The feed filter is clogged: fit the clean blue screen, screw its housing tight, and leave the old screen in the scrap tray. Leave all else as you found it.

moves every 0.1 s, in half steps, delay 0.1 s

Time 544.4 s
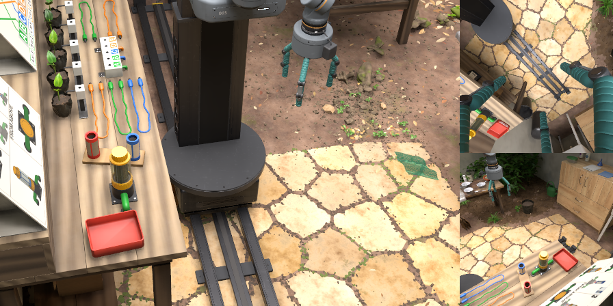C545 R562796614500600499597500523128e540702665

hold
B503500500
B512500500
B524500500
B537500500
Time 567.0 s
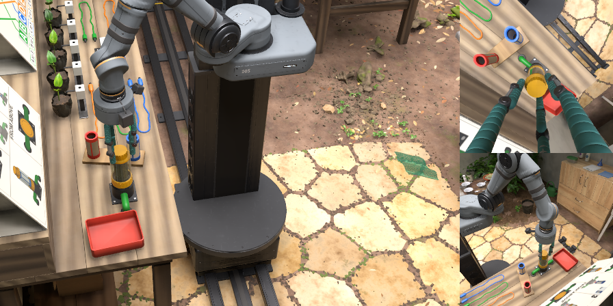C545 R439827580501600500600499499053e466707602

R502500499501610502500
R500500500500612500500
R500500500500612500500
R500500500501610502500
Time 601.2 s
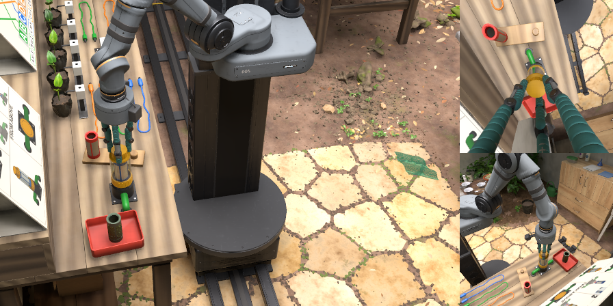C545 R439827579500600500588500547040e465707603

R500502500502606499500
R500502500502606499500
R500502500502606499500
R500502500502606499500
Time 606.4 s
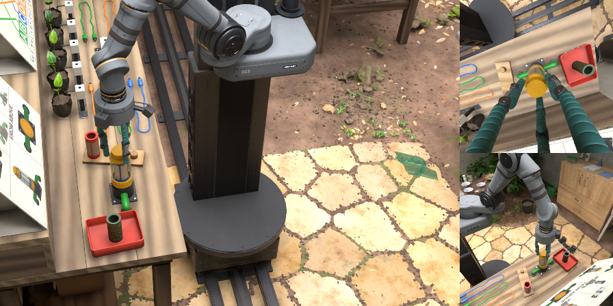C545 R439827579500600500573500432053e468708601

R500500500499390498500
R500500500499390498500
R500500500499390498500
R498500501499388498500
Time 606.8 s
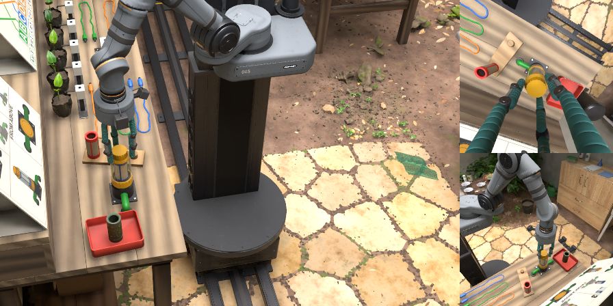C545 R439827579500600500600500507053e466707602

R500500500499388498500
R500500500500390500500
R500500500498390501500
R500500500499390498500
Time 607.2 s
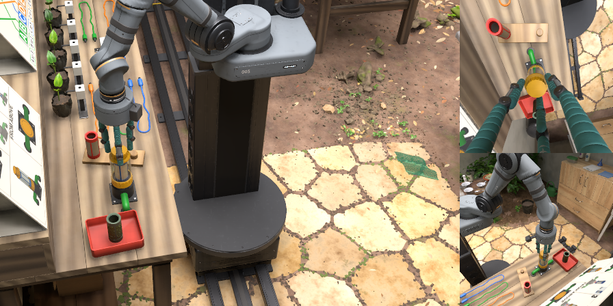C545 R439827579500600501562500579053e464707603

R500500500499390498500
R500500500499390498500
R501500502499396498500
R500502500500408500500
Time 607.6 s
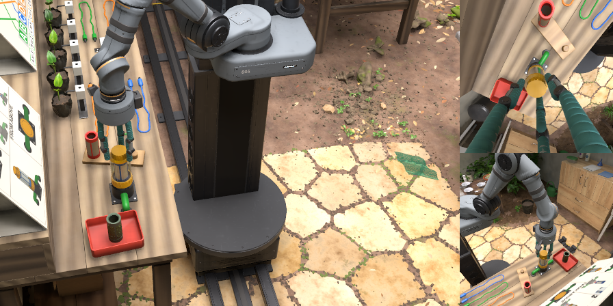C545 R439827579500600500485500599053e463707605

R500504500500434500500
R500502500500470500500
hold
hold
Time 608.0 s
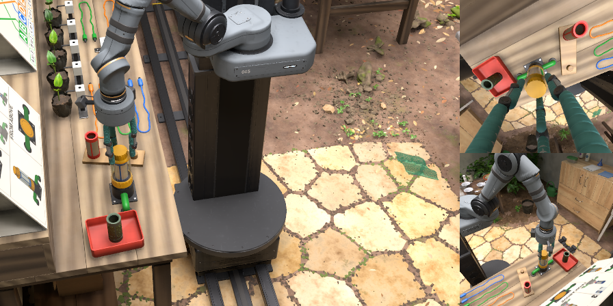C545 R439828579500600501448499586053e463708605

R500500500499500498460
R500500500500500500460
R500500500500500500460
R502500499500500500460
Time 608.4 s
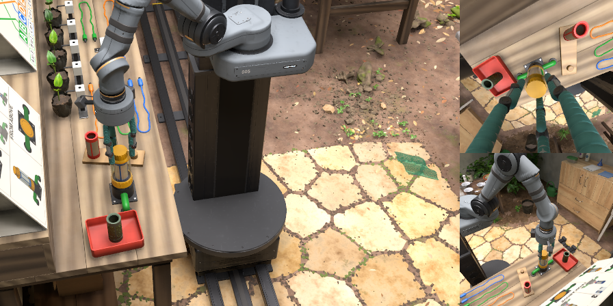C545 R438828579500600500448500586050e462708605

R500500500500500500460
R500500500500500500460
hold
hold
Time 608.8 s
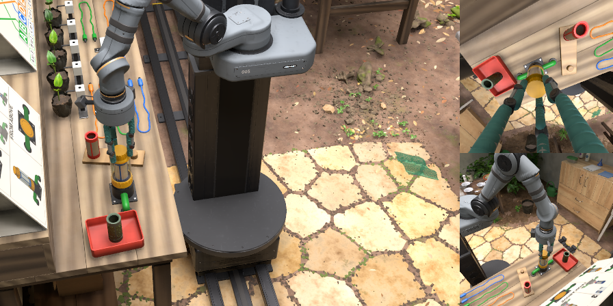C545 R439828579500600500448500586040e462708605

hold
hold
R500500500500518500500
R500500500500550500500
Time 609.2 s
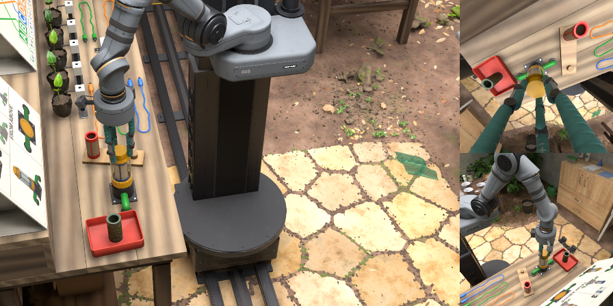C545 R439828579500600500448500586040e462708605

R500500500500580500500
R500500500500600500500
R500500500501608502500
R500500500501610502500
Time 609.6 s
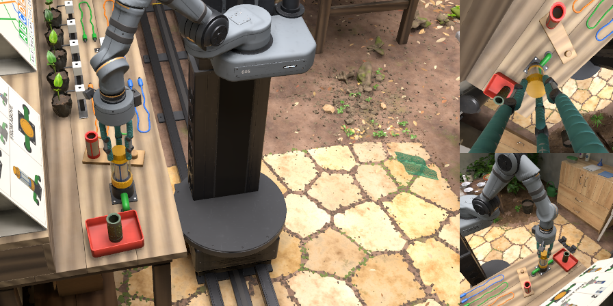C545 R439828579500600500509500600040e463707604

R500500500501610502500
R500500500501610502500
R500500500503610501500
R500500500503610501500
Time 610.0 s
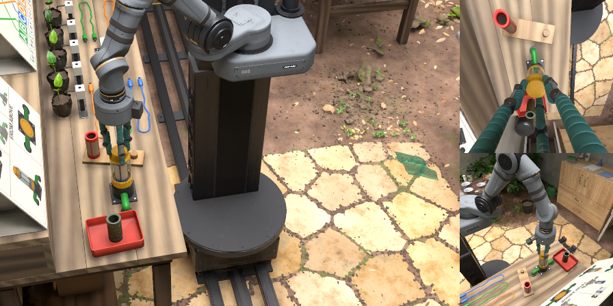C545 R439828579501600499572500569040e464707603

R500500500503612501500
R500500500503612501500
R500500500503610501500
R500502500504610500500
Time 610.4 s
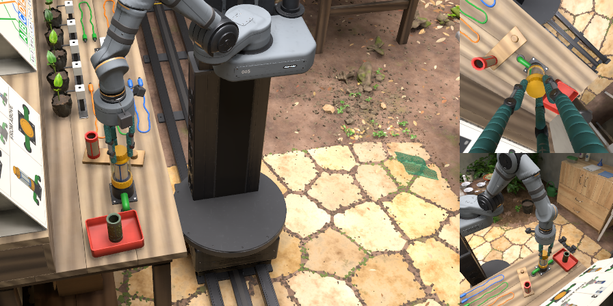C545 R439828579500600499599500483040e466708602

R500502500504612500500
R500502500504610498500
R500502500504610498500
R500502500504610498500
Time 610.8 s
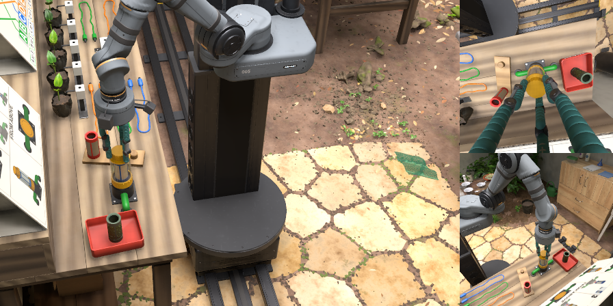C545 R439828579500600499555499416040e468708601

R500502500502612499500
R500502500502612499500
R500502500502610499500
R500502500501610497500
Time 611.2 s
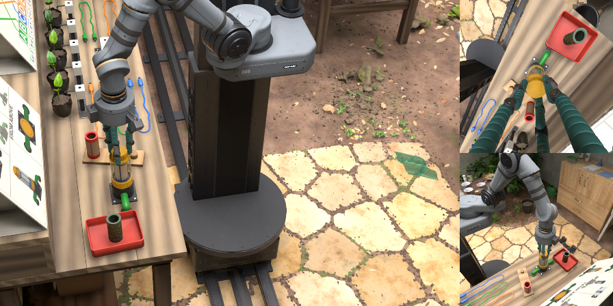C545 R439828579499600499485499401040e470709600

R500502500501612497500
R500502500502612499500
R500502500502612499500
R500502500500610500500
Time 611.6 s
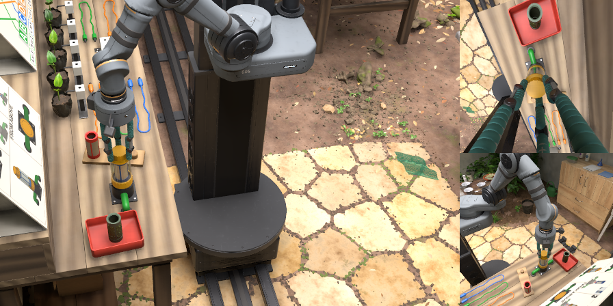C545 R439828579499600500412499453040e472711599

R500502500500610500500
R500502500502610499500
R500502500502612499500e501502497
R500502500502612499500
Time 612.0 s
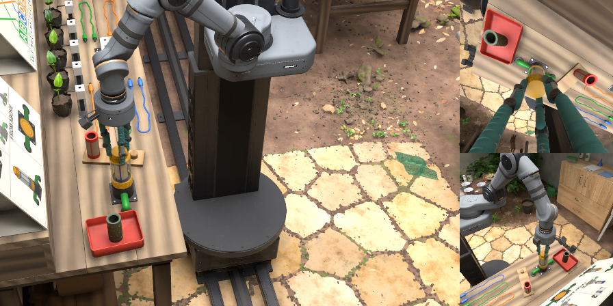C545 R438828579499600500402499522040e474712599

R500502500502604499500
R502502499502590499500
R502502499502566499500
R500502500502532499500
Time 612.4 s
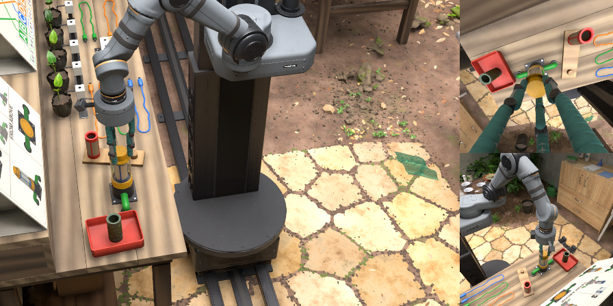C545 R439828579499600500450500587040e475713599

hold
hold
R500502500502500499513
hold
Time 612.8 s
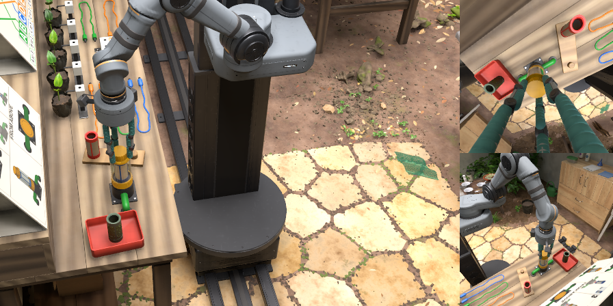C545 R439828579499600500457500590040e475713599

hold
hold
R500500500500494500500
R500498500500466500500
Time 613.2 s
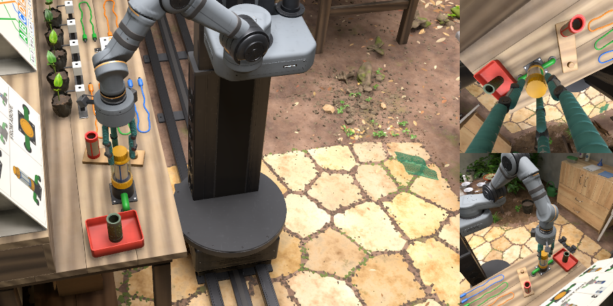C545 R439828579500600500457499590053e475713598

R500498500500434500500
R500498500499410498500
R500498500499396498500
R500498500497390499500
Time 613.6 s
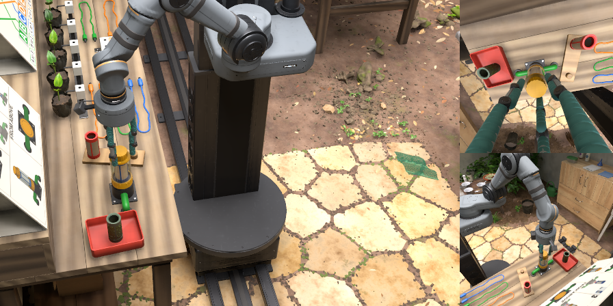C545 R439828579500600500418500557053e474712599

R500500500497388499500
R500500500500388500500
R500500500500390500500
R500500500499390498500
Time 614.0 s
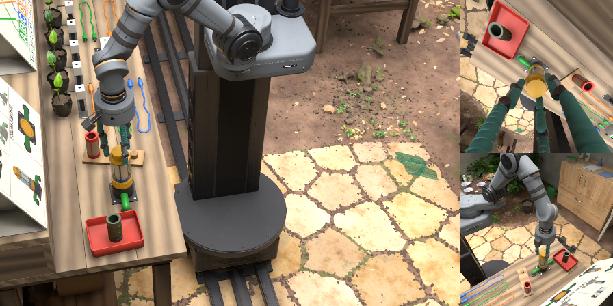C545 R439828579500600500403500477053e472711599

R500500500499390498500
R498500501497390499500
R500500500497390499500
R500500500500388500500
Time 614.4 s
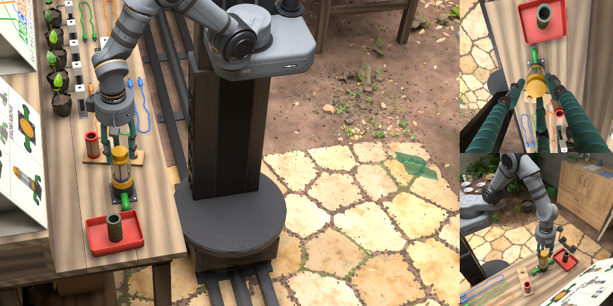C545 R439828579500600500441500419053e471710599

R500500500500388500500
R500500500499390498500
R500500500499390498500
R500500500499390498500
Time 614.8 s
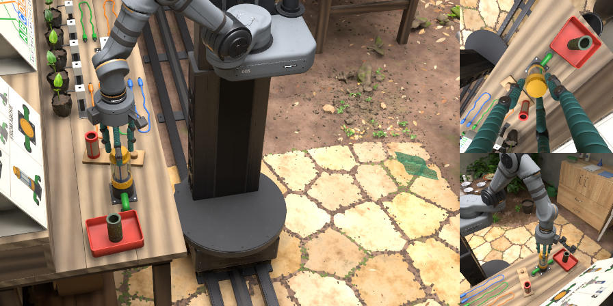C545 R439828579500600500530500405053e469709600

R500500500499390498500
R500500500499390498500
R500500500499390498500
R500500500499388498500
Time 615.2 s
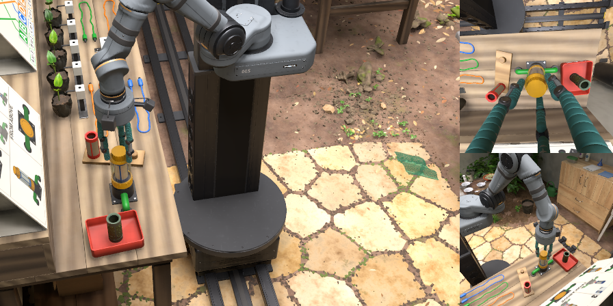C545 R439828579500600500590500457053e467708601

R500500500500388500500
R500500500498390501500
R500500500499390498500
R501500502499390498500
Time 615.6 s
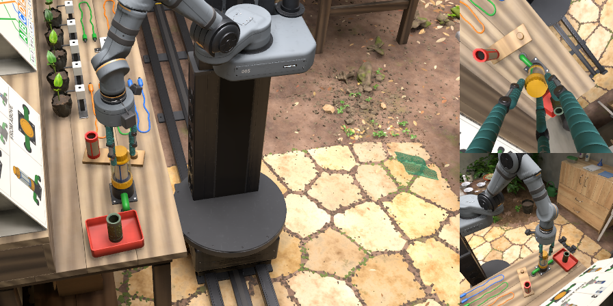C545 R439828579500600500596500528053e466708601

R498500501499390498500
R500500500499390498500
R500500500500390500500
R500500500500388500500
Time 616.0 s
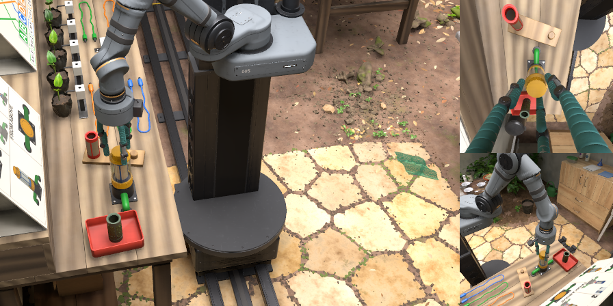C545 R439828579500600500535500594053e464707603

R500500500499390498500
R500502500499402498500
R500502500497420499500
R500502500500452500500
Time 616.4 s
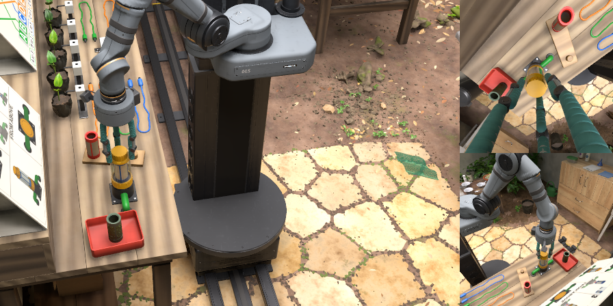C545 R439828579500600500461500592053e463708604

hold
R500500500500498500500
R500500500500500500460
R500500500500502500460
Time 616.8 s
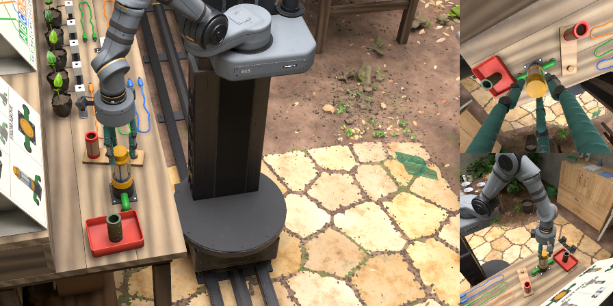C545 R439828579500600501448499585053e462708604

R500500500500502500460
R500500500500500500460
R500500500500500500460
R501500502500500500460
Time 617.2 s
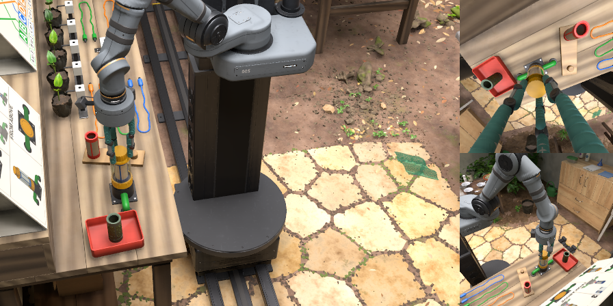C545 R439828579500600500448499586041e462708604

hold
hold
R501500502500506500500
R501500502500534500500
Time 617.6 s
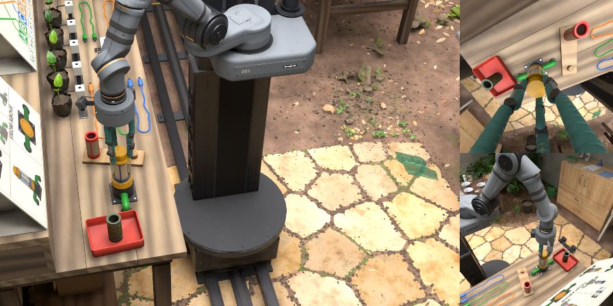C545 R439828579499600500448499586040e463708604

R501500502500566500500
R501500502500588500500
R500500500500600500500
R500500500500604500500
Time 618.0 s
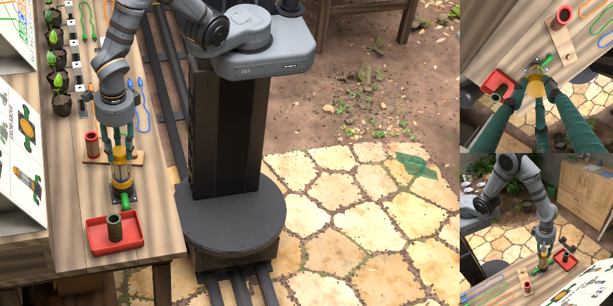C545 R439828579500600500488500599040e463708604

R500500500500606500500
R500500500501606502500
R500500500501606502500
R500500500503604501500
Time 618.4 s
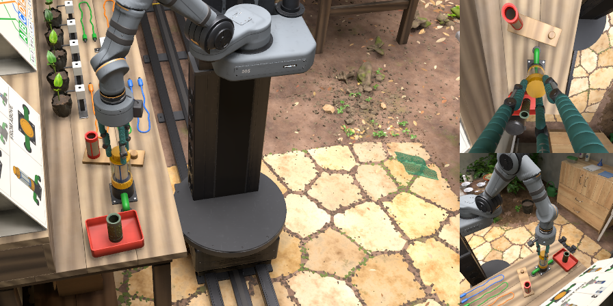C545 R439829579500600500561500579040e464708602

R500500500503604501500
R500500500503606501500
R500500500503606501500
R500500500503604501500
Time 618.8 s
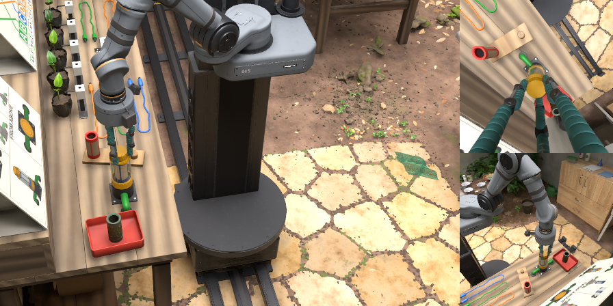C545 R439829579500600499599500512040e465708601

R500500500502604499500
R500500500502606499500
R500500500502606499500
R500500500502606499500
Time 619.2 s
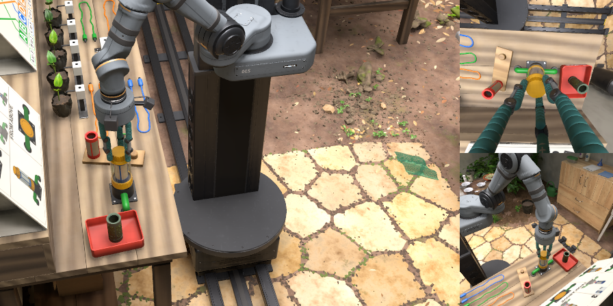C545 R439829579500600499573499431040e468709600

R500500500502606499500
R500500500502606499500e501504497
R500500500502604499500
R500500500502604499500
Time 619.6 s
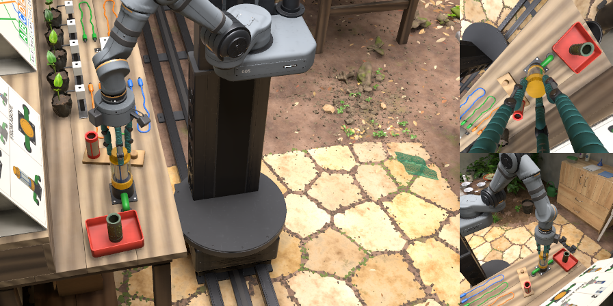C545 R439829579499600499512499401040e469709600

R500500500502606499500
R500500500501606497500
R500502500501606497500
R500502500501606497500
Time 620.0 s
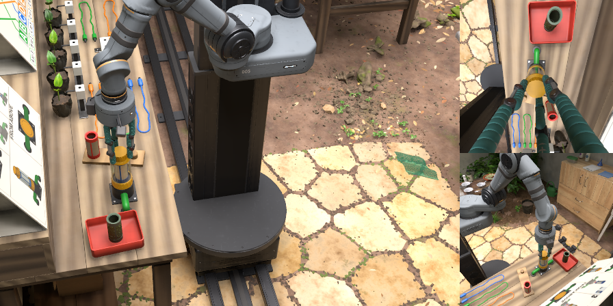C545 R439829579499600499431499427040e471710599

R500502500501606497500
R500502500501606497500
R500502500501606497500
R500502500501606497500
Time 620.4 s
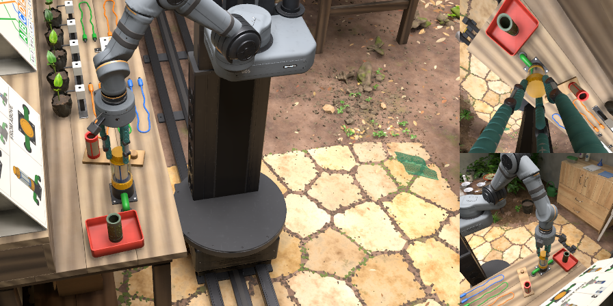C545 R439829579499600500401499488040e473711599

R500502500501604497500
R500502500501594497500
R500502500499584498500
R500502500499570498500
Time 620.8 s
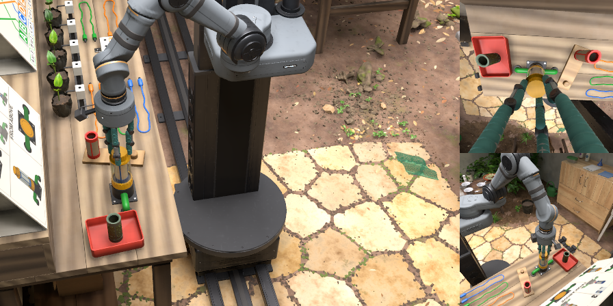C545 R438829579499600500419499559040e474713598

R500502500499556498500
R500502500500546500500
R500502500502538499500
R500500500502522499500
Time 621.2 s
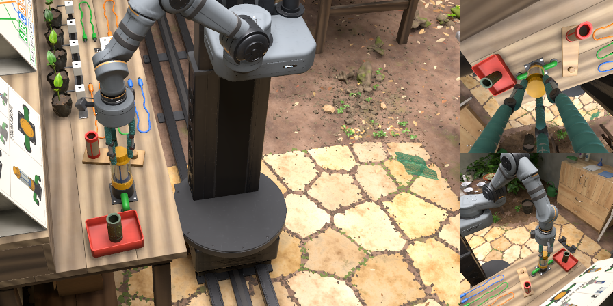C545 R439829579499600500450500587040e475714598

hold
hold
R500500500500506500516
hold
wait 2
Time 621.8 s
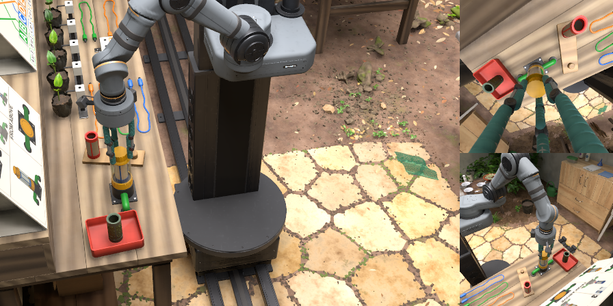C545 R439829579500600500455500589040e475714598

hold
hold
hold
hold
hold
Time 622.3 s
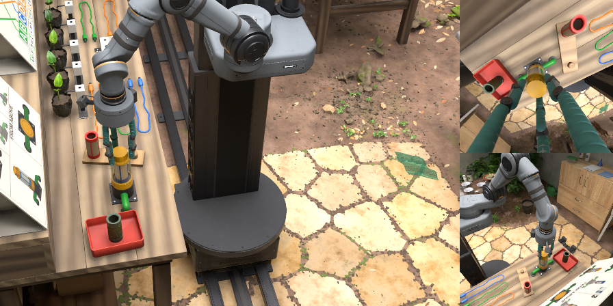C545 R439829579500600500457500590056e475714598

hold
R500498500500498500534
R500486500500494500500
R500468500500490500500
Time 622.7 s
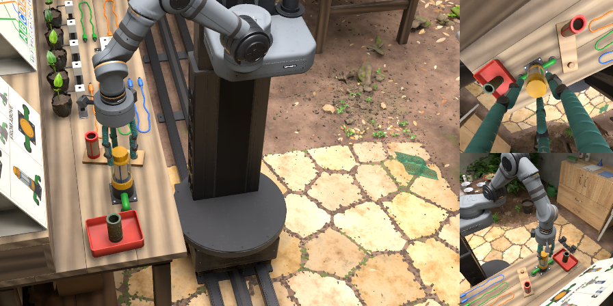C545 R439828579500600500455500589064e475713599

R500448500500482500500
R500432500500476500500
R498424501500474500500
R499426498500474500500
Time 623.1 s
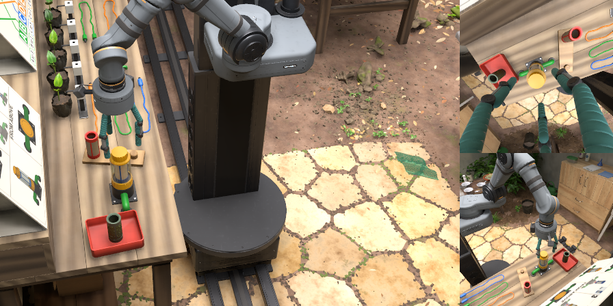C545 R439816579499600500444500583090e479708601

R499440498499478498500
R500458500501484497500
R498478501
hold
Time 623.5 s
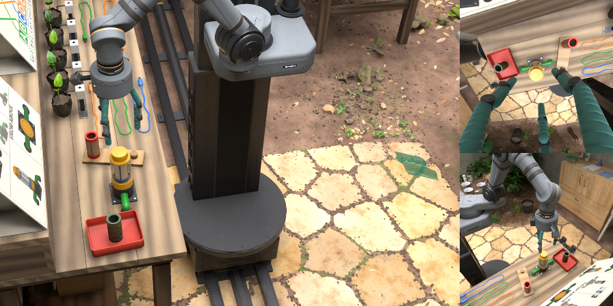C545 R439805579500600500432500574090e483703604

R500498500
hold
R500500500
hold
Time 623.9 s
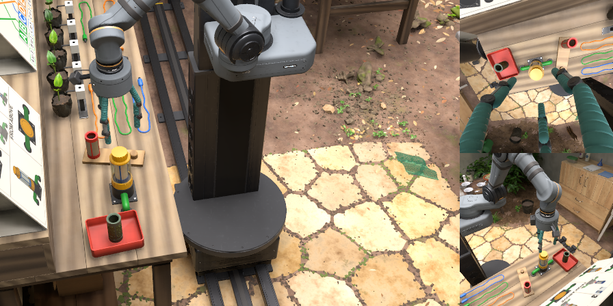C545 R439804580500600500433500574090e483703604

hold
hold
hold
hold
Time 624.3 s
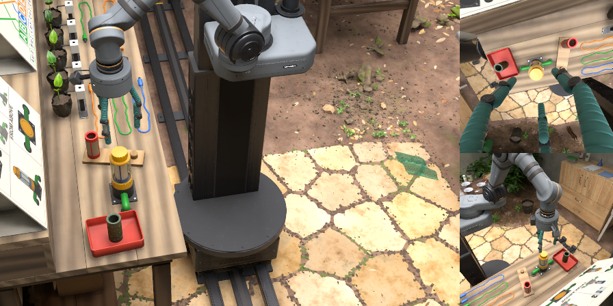C545 R439804579500600500433500574090e483703604

hold
hold
hold
hold
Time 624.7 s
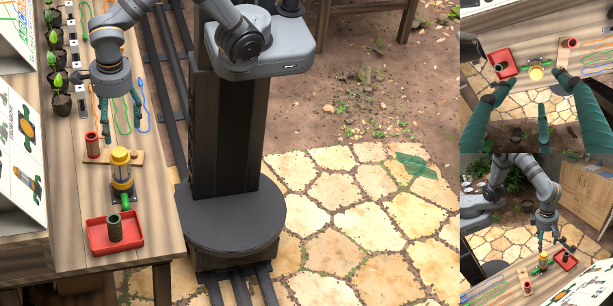C545 R439804579500600500433500574090e483703604

done
